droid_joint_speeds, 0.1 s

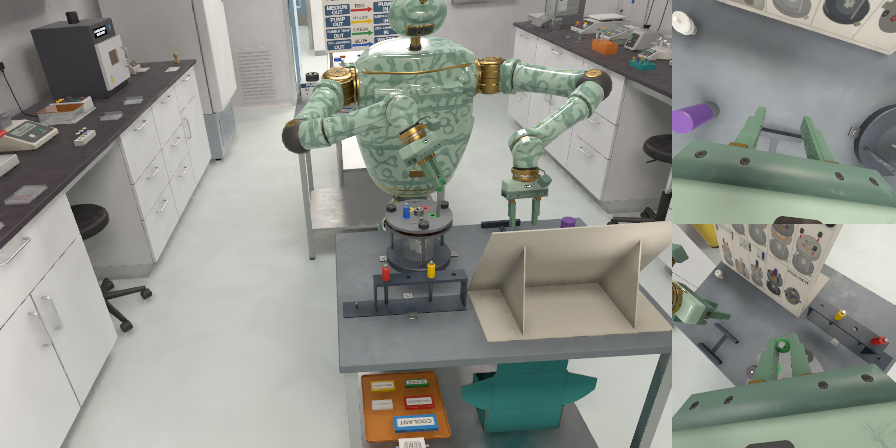R joints 85 29 -69 108 94 -91 54, 526 -16 268, 38 43 -82, 75 -66 0, 16. L joints 102 49 -114 112 95 -77 90, 485 230 109, 20 1 -98, 0 -100 -1, 50. Torso joints 311. Base. Camera 1685 -284 821, -87 0 -49, 4 100 -7

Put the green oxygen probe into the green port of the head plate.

[0.17, 0.15, -0.15, 0.71, 0.01, -0.22, 0.91, 1.00, 0.00, 0.00, 0.00, 0.00, 0.00, 0.00, 0.00, 0.55, 0.000, 0.000, 0.000, 0.00]
